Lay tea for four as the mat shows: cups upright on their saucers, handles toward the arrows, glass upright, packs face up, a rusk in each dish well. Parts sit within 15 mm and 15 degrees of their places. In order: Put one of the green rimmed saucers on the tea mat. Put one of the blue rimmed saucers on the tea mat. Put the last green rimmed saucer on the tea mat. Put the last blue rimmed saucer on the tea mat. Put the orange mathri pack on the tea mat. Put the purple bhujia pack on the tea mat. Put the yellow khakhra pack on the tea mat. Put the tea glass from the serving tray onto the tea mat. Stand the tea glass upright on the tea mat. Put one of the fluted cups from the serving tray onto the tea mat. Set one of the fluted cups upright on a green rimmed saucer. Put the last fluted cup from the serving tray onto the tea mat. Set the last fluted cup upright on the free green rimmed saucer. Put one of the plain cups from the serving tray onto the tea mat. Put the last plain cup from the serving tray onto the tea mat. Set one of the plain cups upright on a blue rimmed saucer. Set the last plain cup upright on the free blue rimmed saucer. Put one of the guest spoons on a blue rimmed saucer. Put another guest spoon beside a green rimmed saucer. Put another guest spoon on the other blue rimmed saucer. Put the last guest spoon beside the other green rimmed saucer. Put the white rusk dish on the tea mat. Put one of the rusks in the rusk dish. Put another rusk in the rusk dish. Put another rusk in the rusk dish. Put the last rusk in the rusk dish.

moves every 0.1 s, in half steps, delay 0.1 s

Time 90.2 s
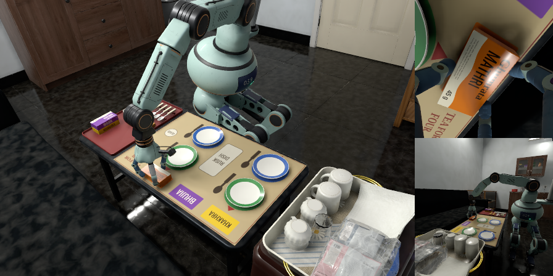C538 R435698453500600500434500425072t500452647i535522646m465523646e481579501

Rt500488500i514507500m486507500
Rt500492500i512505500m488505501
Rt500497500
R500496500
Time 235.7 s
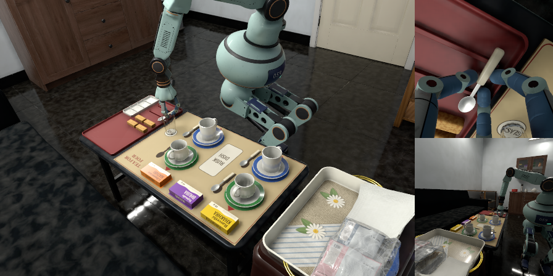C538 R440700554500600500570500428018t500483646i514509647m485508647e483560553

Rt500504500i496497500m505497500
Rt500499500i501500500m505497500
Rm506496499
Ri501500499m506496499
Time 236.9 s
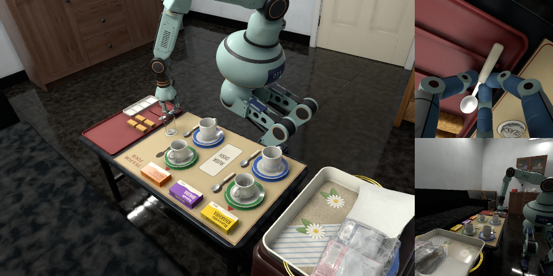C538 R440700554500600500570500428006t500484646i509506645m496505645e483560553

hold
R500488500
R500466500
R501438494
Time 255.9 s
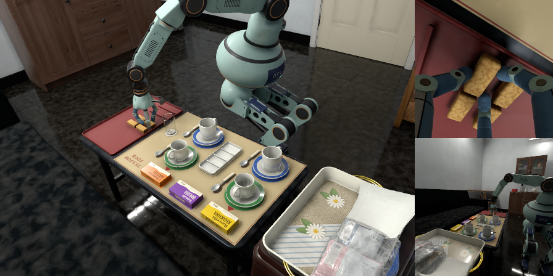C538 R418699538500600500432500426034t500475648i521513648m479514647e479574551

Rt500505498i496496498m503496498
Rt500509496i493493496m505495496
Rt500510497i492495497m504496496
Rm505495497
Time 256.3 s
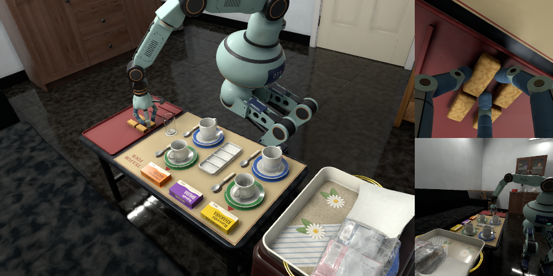C538 R418699538500600500432500426029t500475647i518513646m483513646e479574551

Ri495495497
Ri498495498m502494498
Ri497495498m502495498
R500486500
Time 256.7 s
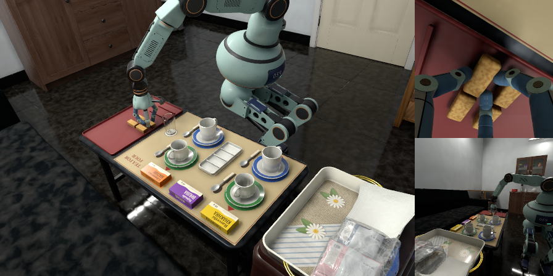C538 R418699538500600500432500426028t500475647i516513645m484513645e479574551

R500462500
R507432493
R517408483
R535404461
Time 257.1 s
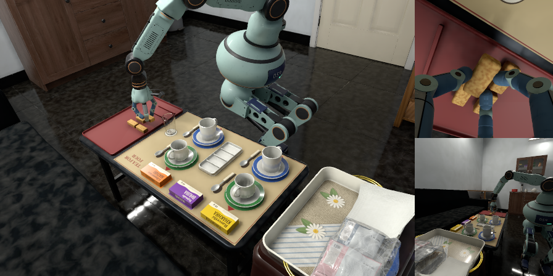C538 R419685536499600500432500426027t500475647i516513645m485512645e483563551

R557420436498500500500
R572444419
R581462409498498500500
R586476406498498500500
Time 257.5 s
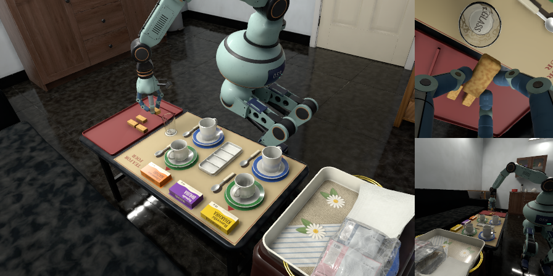C538 R434671519498600499433498426027t500475647i516513645m485512645e496550542

R586486406498500500500
R586494404496500501500
R586502404496498501500
R584510405
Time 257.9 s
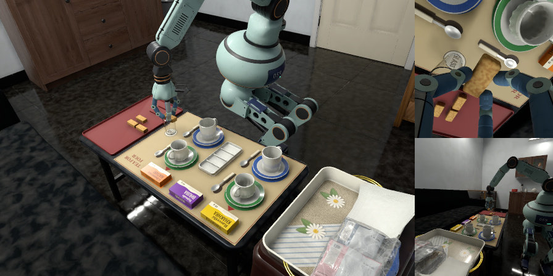C538 R455670496497600497433496425027t500475647i515513645m485512645e510546531

R584518407496498501500
R584526407
R582530407496500503500
R581538409
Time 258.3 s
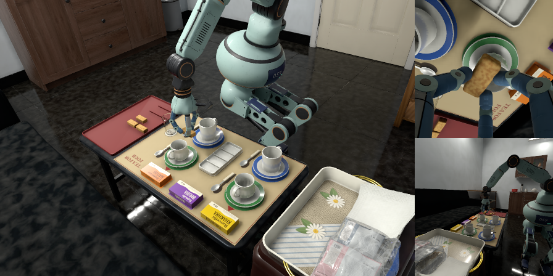C538 R474676475495600496434493425027t500475647i515513645m485512645e522551521

R579548414496498501500
R562562431i498494498m501496499
R537578458
R515574481498500500500
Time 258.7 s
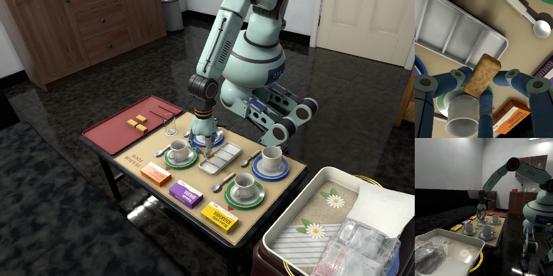C538 R485688463494600495435492425027t500475647i515513645m485512645e528563512

R505556493
R500530500
R498512502
R498502500
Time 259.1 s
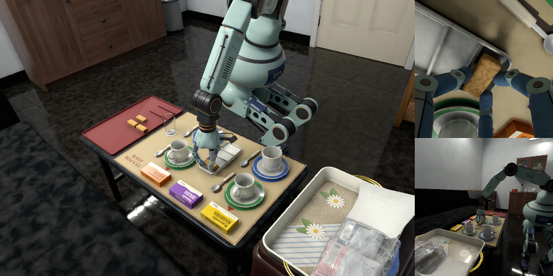C538 R486697462494600494435492425027t500475647i515513645m485512645e527569510

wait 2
Rt500504499i499497500m500498500
Rt500500499i499500500m501500500
Rt500498500i502501500m498501500
Rt500496500i504502500m496502500
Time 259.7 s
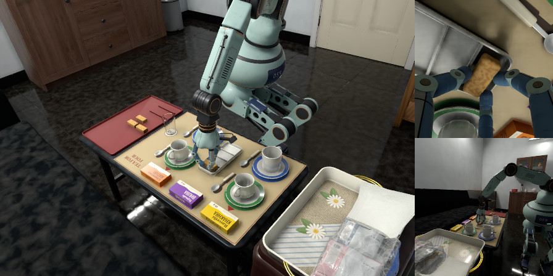C538 R486697462494600494435491425029t500473647i515513645m484513645e527569510

Rt500497500
hold
R500496500t500500499i503500501m497500501
R500474500t500501499i504499501m496499501
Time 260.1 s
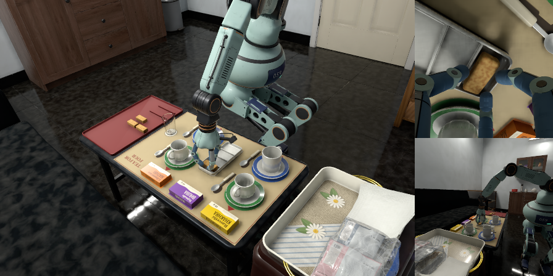C538 R486696462494600494435491425036t500470647i519515645m481515645e527569511

R495450505i504499501
R480430524t500501500m497500501
R459422544502500500500i502500500
R439438566504502497500
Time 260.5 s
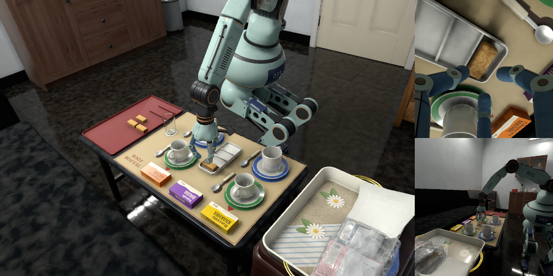C538 R481682467494600494435491425039t500472647i523514646m477514646e527557516

R424462583m499500500
R415474591
R415476591504500499500
R414482594
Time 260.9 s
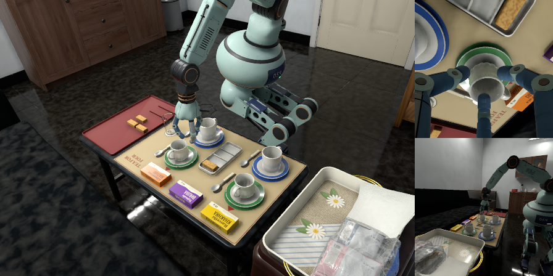C538 R466675484496600495434493425040t500472647i524514646m476514646e516550525

R413488592504500497500
R414494594
R413498592502502500500
R414506594504502499500
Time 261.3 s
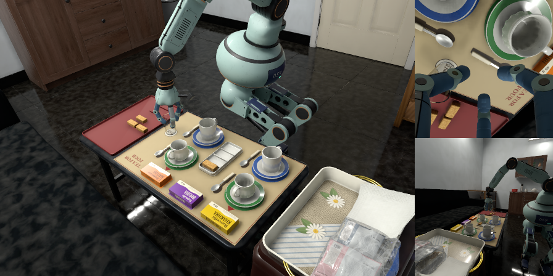C538 R447673505497600496434496425040t500472647i524514646m476514646e503549535

R415512591
R415518591502502500500
R415522591502502500500
R415526591504500499500
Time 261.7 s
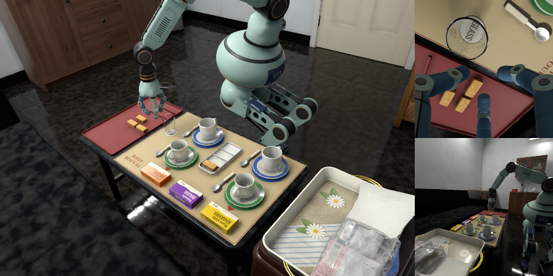C538 R425677528499600498433498426040t500472647i524514646m476514646e489556547

R419528589
R422528584502500500500
R431530574502502500500
R454536549
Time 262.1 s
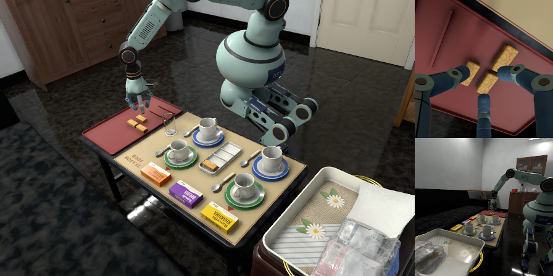C538 R410682544500600499433500426040t500472647i524514646m476514646e477568559

R478538523
R493524507
hold
hold
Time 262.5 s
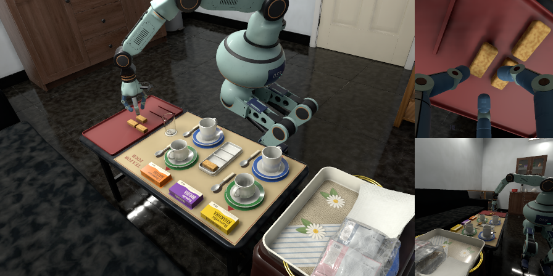C538 R406688549500600500432500426040t500472647i524514646m476514646e474573561

R500500498
hold
R502504500t500496500i504502500m496502500
R505524495
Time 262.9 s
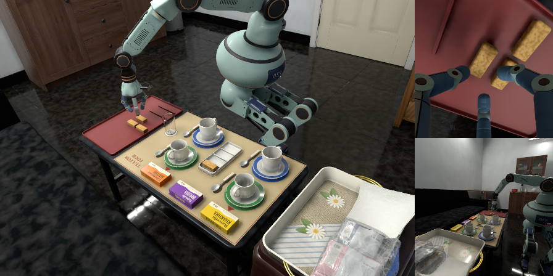C538 R406689549500600500432500427043t500470647i525515646m474515646e474573560

R509546492
R507550495500502500500
R502540498
R500522498500500500500
